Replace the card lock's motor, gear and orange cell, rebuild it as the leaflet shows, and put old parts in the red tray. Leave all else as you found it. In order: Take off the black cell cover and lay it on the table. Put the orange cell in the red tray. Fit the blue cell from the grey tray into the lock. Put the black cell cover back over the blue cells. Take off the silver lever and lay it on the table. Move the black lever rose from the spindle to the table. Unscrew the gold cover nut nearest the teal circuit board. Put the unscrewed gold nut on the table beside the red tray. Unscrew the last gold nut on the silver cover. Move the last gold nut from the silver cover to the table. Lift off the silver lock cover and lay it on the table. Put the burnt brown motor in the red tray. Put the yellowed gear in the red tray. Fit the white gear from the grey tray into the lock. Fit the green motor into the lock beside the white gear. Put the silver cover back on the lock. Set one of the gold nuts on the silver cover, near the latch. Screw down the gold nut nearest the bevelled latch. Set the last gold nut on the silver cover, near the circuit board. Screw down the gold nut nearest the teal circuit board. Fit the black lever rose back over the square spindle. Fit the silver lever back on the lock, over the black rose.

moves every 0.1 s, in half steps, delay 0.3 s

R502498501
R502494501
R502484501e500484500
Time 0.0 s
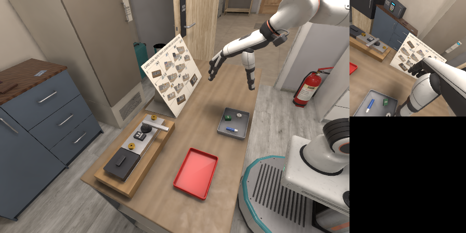C545 R552591390500600501416500554136t521485675i530648677m506649678r482650673l460647646e679551346

R502470501e500466500
R502454501e500456500
R502446501e497456501
R500448500e497458501
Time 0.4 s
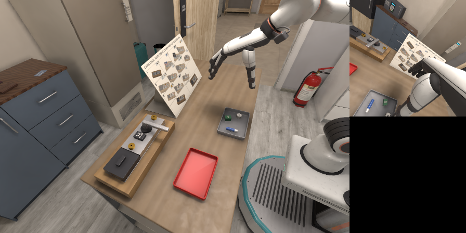C545 R552586390500600500416500554136t521485675i530648677m506649678r482650673l460647646e678548346

R500458500e500460500
R502460501e500460500
R502458501e500460500
R502458501e500460500
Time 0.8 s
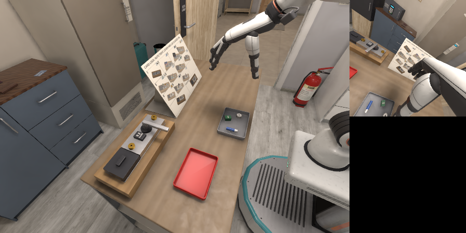C545 R552576390500600500416500554136t521485675i530648677m506649678r482650673l460647646e678538346

R502462501e500460500
R502466501e503460499
R502474501e503462499
hold
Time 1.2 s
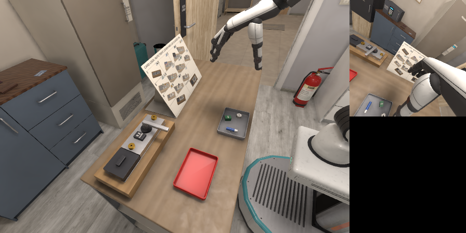C545 R552567390500600500416500554136t521485675i530648677m506649678r482650673l460647646e678529346

hold
hold
hold
hold
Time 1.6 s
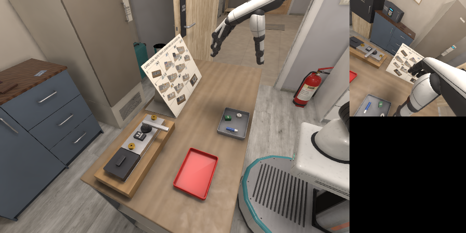C545 R552565390500600500416500554136t521485675i530648677m506649678r482650673l460647646e679525346

hold
B500505500
B499514500
B498524500
B497532501
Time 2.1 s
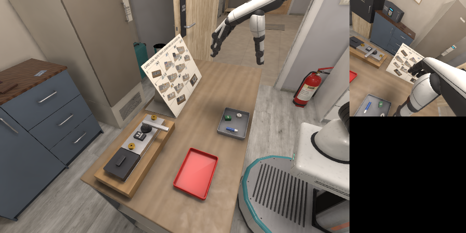C545 R551565389500600500416500554136t521485675i530648677m506649678r482650673l460647646e678525345

R499498497 B496540501
B495547501
B495554501
B494559501
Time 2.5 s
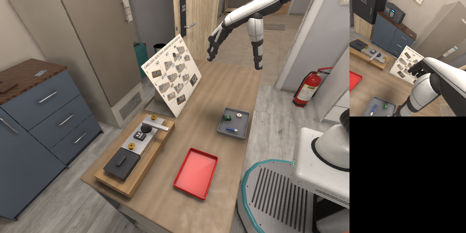C545 R544565375500600500416500554136t521485675i530648677m506649678r482650673l460647646e672525333

B494562501
B494567501
B494569501
B494570501
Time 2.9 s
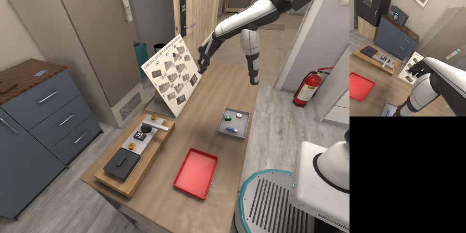C545 R534565354500600500416500554136t521484675i530648677m506649678r482650673l460647646e661525311

B494567501
B494565501
B494563501
B494559501
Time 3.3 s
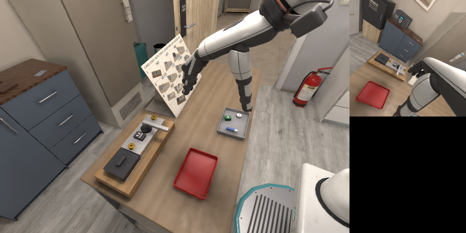C545 R520565327500600501415500553136t521484675i530648677m506649678r482650673l460647646e647525284

B495553501
B495547501
B496540501
B497532501
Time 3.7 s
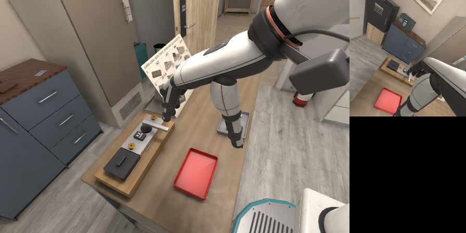C545 R508565303500600501415500553136t521484675i530648677m506649678r482650673l460647646e635525261

B498522501
B499513500
B500506500
hold
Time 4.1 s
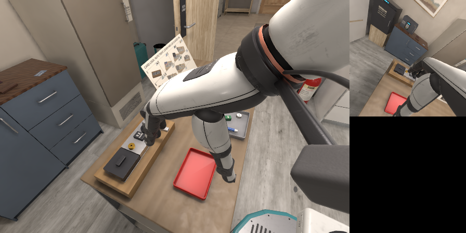C545 R501565289500600501415500553136t521484675i530648677m506649678r482650673l460647646e629525248

hold
hold
hold
Ri499500500m500497500
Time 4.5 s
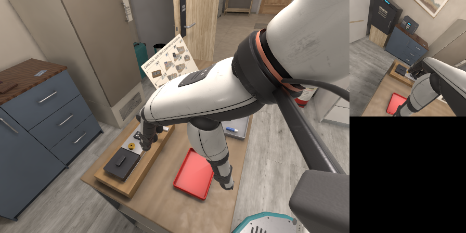C545 R501565288500600501415500553136t521484675i530648677m506649678r482650673l460647646e628525246

Ri497500500m500473498r500485502l500497502
Ri494500500m501438479r501441491l502469509
Ri493500499m502424446r502417458l509424494
Rm503446439r503430425l510414454
Rm502478458r502469435l506446436
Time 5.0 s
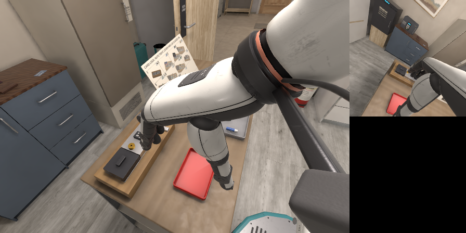C545 R501565288500600500415500553127t521485675i527648677m506616673r482625674l461638650e628525246

Rl501487452
Rm500498491r501500491l499502479
Ri500501500m500499493r501500497l501502491
R494508508t500506501i500496500m500500495
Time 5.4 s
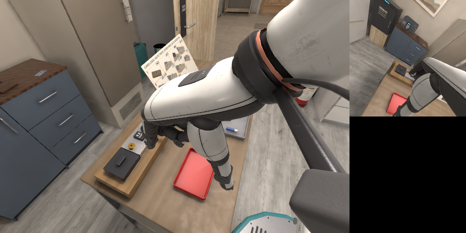C545 R501565288500600501415500553097t521484675i522643678m509562612r485557597l469554593e628525246

R482520517t500511501i500490500
R467534528500498500500t500513501i500488500
R454544537t500513500i500490500
R443554544499496502500t499505500i499495500
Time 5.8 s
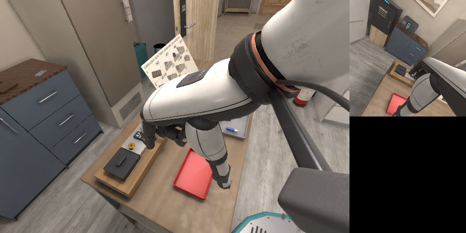C545 R499567290500600500415500553088t522491676i522638678m509562605r486557594l470556585e626524247

R437560550501496503500t499505500
R436564552t500505500i500496500
R436566552501498503500t501515501i501487501m500500496r500501497l500500497
R434564551500496504500t500503500i500498500m501500500r499500500l500499500
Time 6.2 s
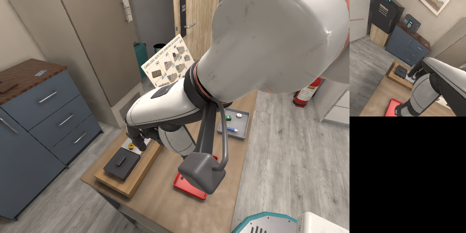C545 R487578299501600500414501550072t521501677i521628678m509562605r486557594l470556584e614524251

R436562552502496505500t500497500i500505500m500500501r500500501l500500501
R436562552r500500502
R436564552503498504500
R437562550503496504500
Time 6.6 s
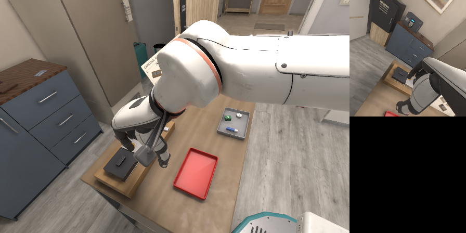C545 R472593311501600500412501548064t521508677i521624679m509562605r486557593l470555584e598525258

R439558547
R446550542502498505500
R455542537
R464532530502498505500
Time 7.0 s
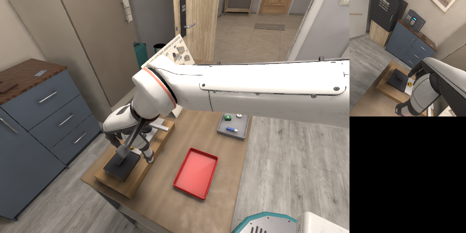C545 R458607322501600500411501546069t521505677i522628679m509562605r486557594l469556585e582531266

R470526523
R483516516
hold
R502498501
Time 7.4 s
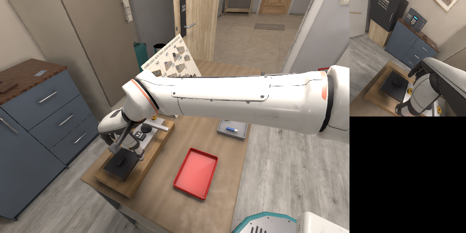C545 R450616329500600500410500544069t521505677i522628679m509562605r486557594l469556585e573537272

hold
hold
hold
R503496499
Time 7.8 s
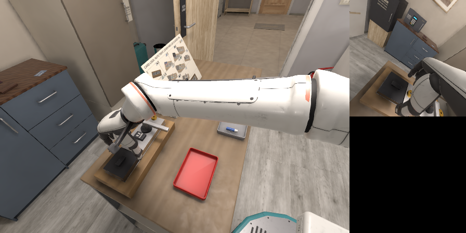C545 R449617330499600501410499544069t521505677i522628679m509562605r486557594l469556585e572537272

R503494499
hold
hold
hold
R501512498
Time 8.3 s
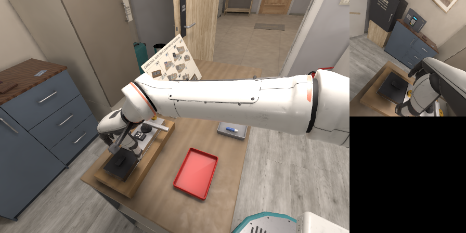C545 R449616330498600501410498544069t521505677i522628679m509562605r486557594l469556585e573537272

R499528497
R501536498
R502530501
R502524501500500500500
R503520499
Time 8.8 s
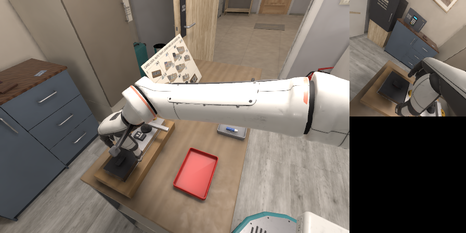C545 R448620329499600501410498544069t521505677i522628679m509562605r486557594l469556585e572538272

R503510499
hold
hold
Rt500502500i500499500
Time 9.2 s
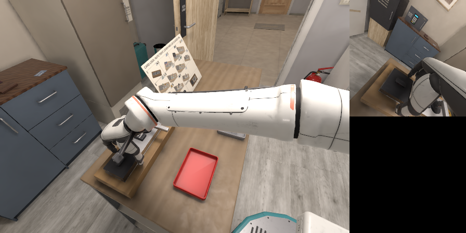C545 R448626329499600501410499544069t521505677i522628679m509562605r486557594l469556585e571539273

Rt500504500i500497500
Rt500504500
Rt500504500i500497500
Rt500504500i500497500
Rt500504500
Rt500504500i500497500
Rt500504500i500497500
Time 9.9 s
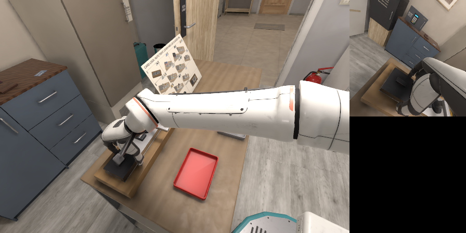C545 R448626329499600501410499544061t522511677i522624678m509562605r486557594l469556585e571538273

Rt500504500i500502500
Rt500499500i500501500
Rt501517499i501482499m500500498r500500498l501500498
Rt502537494i503462495m500499495r500500496l501500496
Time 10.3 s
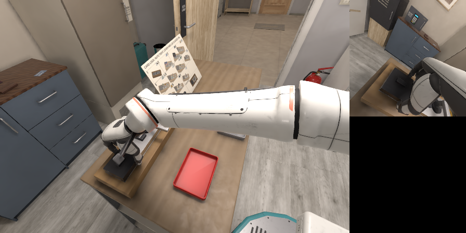C545 R448626329499600501410499544058t522514677i522623678m509562605r486557594l470556585e571538273

Rt503551488i504449489r500500496
R503494499i504450490m500500495r500500496l501501496
R502490501t504553487i505447488m500500495r500500496l501501496
R502484501500500500500r500500496
R502482501m500500496r500501496l500501497
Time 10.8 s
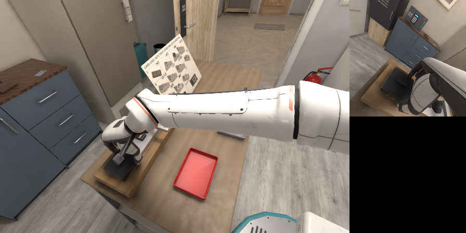C545 R448626329499600501410499544053t521517677i521621678m509562599r486557589l470556580e571538273

R503484499m501500496r500501496l500501497
R503480499
R502470501m500501496r499501496l500501497
R502460501
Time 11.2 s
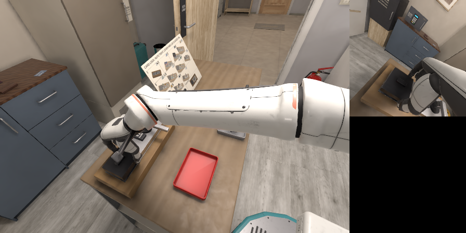C545 R448623329499600501410499544053t521517677i521621678m509562594r486558584l470558576e571538272

R507444504
R517430507m500502498r500502499l500501499
R533420515
R548418525
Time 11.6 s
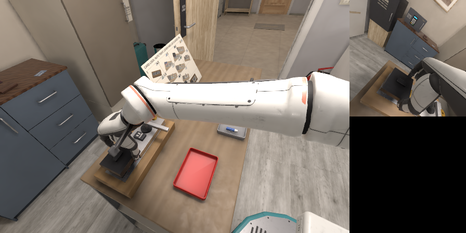C545 R449613330499600501410499544053t521517677i521621678m509563590r486558581l469559573e573537272

R564426536r499502499
R573440541
R583454544
R588468547
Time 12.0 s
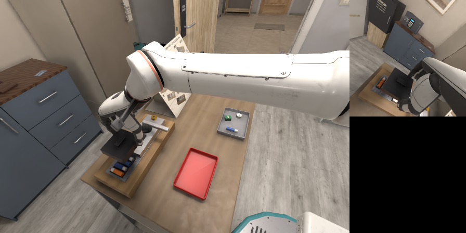C545 R458598335499600501410498544054t521517677i521621678m509564589r486560580l469560573e580533271

R594482550
R593492551
R591504550
R594516550
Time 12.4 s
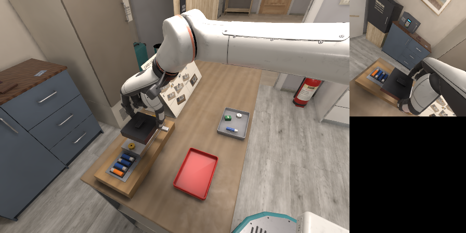C545 R479591346498600501410498544054t521517677i521621678m509564589r485561580l469560572e591529269

R590528548
R585536545
R580548542
R574560539
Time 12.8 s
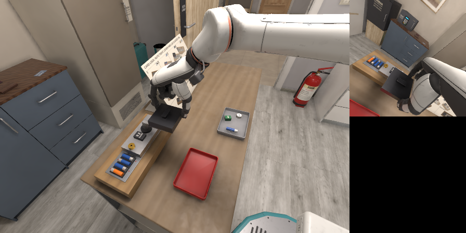C545 R499595357498600501410498544054t521517677i521621678m509564589r485561580l469560572e599527268

R565572535
R556580527
R543584521
R535586516
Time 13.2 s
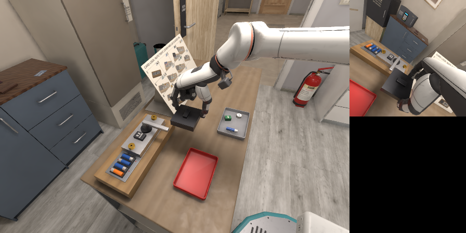C545 R513607364499600501410498544054t521517677i521621678m509564589r485561580l469560572e602526269

R522580509
R513572505
R508558502502500501500
R504546500
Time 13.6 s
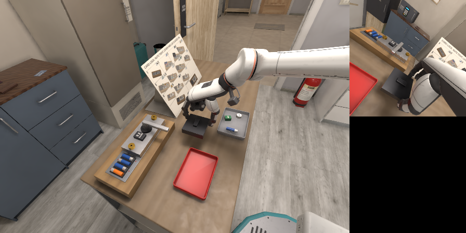C545 R521628368499600500410499544054t521517677i521621678m509564589r485561580l469560572e601528273

R503534499
R501520498
R501508498
hold
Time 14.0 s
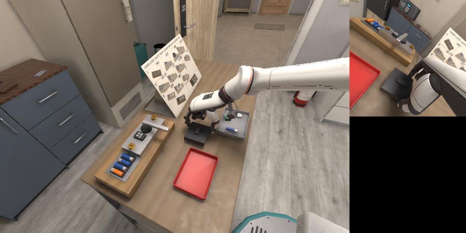C545 R521637368499600500410499544054t521517677i521621678m509564589r485561580l469560572e600529277

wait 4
R501500498
hold
hold
R501498498t502540492i503459493
Rt501514499i501486500
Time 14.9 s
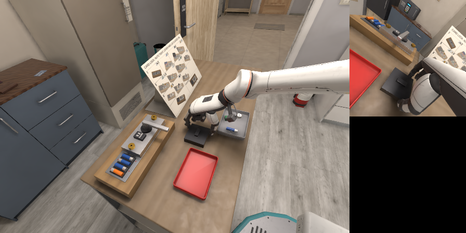C545 R521639368499600501410499544054t521517677i521621678m509564589r485561580l469560572e600529277

Rt500499500i500501500
Rt500499500i501502500
Rt500499500i500502500
R501496498t500499500i500502500
Rt500495500i500505500m500499503r500499502l500499502
Rt500487499i500510500m500499508r500500505l500500504
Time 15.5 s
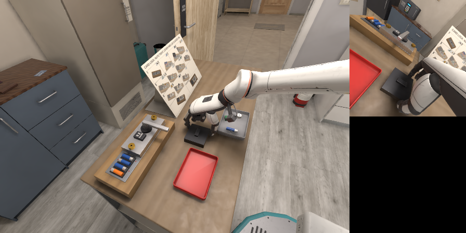C545 R521639368499600501410499544059t521514677i521624678m509564589r485561580l469560572e600529277

Rt500487500i500511500m500499508r500499506l500498505
Rt500492500i500505500m500500509r501495506l501497508
R501496498t500506500i500496500m500499510r500497510l502496508
R501480498t500513500i500489500
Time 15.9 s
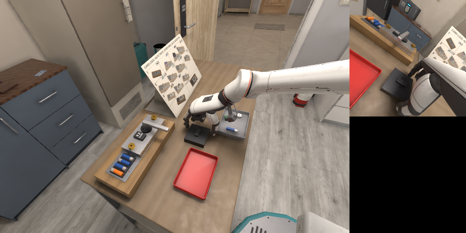C545 R521638368499600501410498544074t521503676i521634678m509563596r485560584l468559576e600529277

R501456498t500512500i500489500
R497434496t500512500i500489500
R490418493t500510500i500488500
R472412481t500510500i500488500
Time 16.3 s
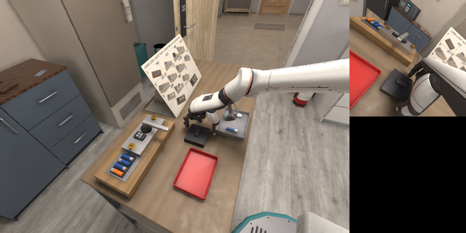C545 R521634368499600501410498544060t521512677i521625678m509562606r486557594l470555584e601528275

R455414469t500509500i500488500
R439428457t500502500i500495500m500500499r500500499
R429440451t501518497i502480497m500500496r500500497l500501498
R422458447t500501500i500497500m500499500r501500500l500501500
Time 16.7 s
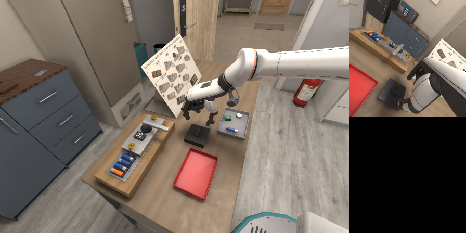C545 R515616364499600501410498544041t521524677i521610678m509562606r486557594l470555584e602527269

R417466443t501508499i501491499m500499500r501500500
R416478440t500493501i499507501m500500502r500500502
R414484441
R414490441
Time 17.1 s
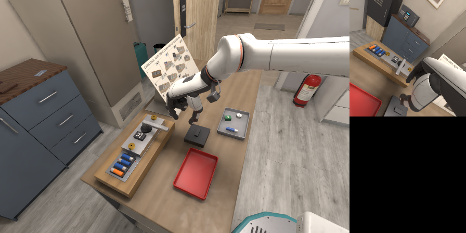C545 R498606353499600501410499544028t522532676i522601678m509561605r487557593l470556584e599526267

R415496442
R416502440
R416506440
R415512442
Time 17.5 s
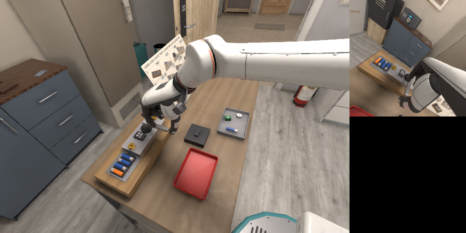C545 R479604340500600501410499544034t522528676i522605678m509562605r486557594l470556584e592528267

R417518443
R424524446
R430528452
R440534459
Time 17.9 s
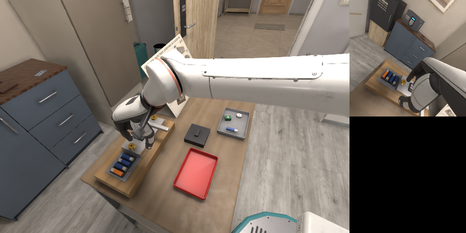C545 R459607328500600501410499544034t522528676i522605678m509562605r486557594l470556584e582532268

R455536469
R472536481
R485532490
R496520495
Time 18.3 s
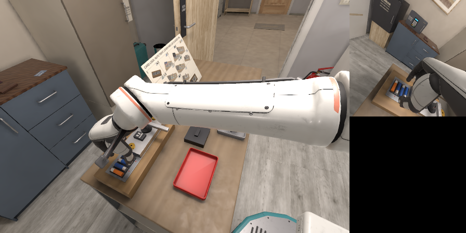C545 R444616318500600501410499544034t522528676i522605678m509562605r486557594l470556584e572536268

R501506498500500500500
R504498502
hold
hold
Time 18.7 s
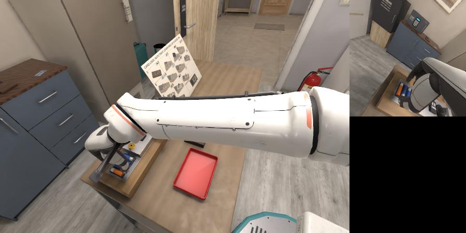C545 R443619317499600501410499544034t522528676i522605678m509562605r486557594l470556584e570538268

hold
R504498502
R505496503
hold
hold
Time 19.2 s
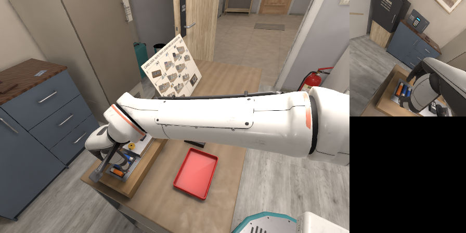C545 R443619317499600501410499544034t522528676i522605678m509562605r486557594l470556584e570538268

hold
R495516493
R489530487
R492532489
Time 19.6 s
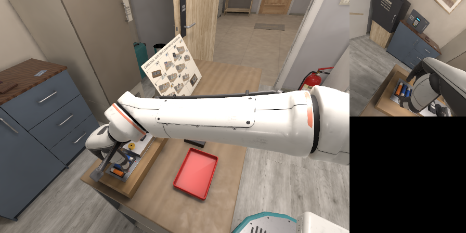C545 R443619317499600501410499544034t522528676i522605678m509562605r486557594l470556584e570537268

R499520497501500503500
R503514499
R503510499
R503506499
